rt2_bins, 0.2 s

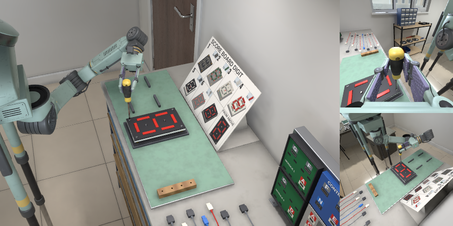R 575 46 217, -43 -84 -33, -89 45 0, 33. Base. Camera 333 -1082 1115, 26 69 -67, 94 -34 0

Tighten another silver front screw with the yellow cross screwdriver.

0 128 128 132 128 128 129 205 128 128 128
